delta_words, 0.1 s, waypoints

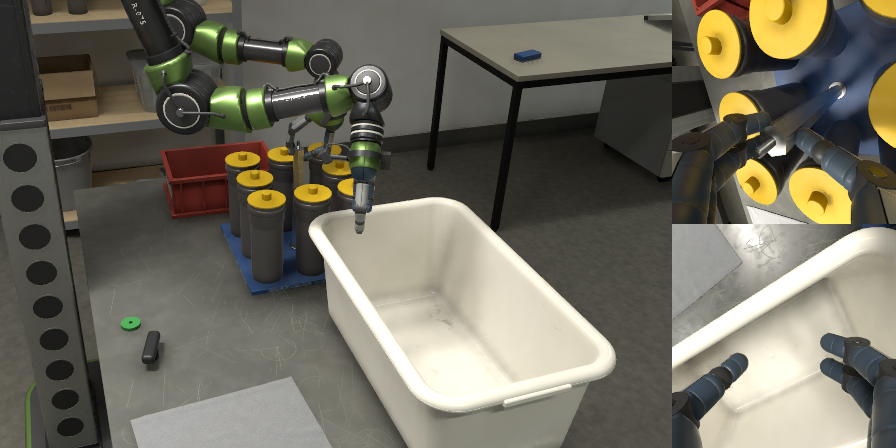R 74 705 1249, -1 100 0, 9 0 100, 61, tips 0 -39 145, 12 39 147, -12 38 146. L -55 762 1644, -49 87 0, 87 49 1, 20, tips 0 17 144, 12 -19 146, -12 -20 146. Base. Camera 1038, 2 50 86, 100 -4 0

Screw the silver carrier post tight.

R right 1 down 1 away 1 close 1t500500500i500499500m500500500 L away 1 ccw 2 open 4t500503500i500497500m500498500 B500500500
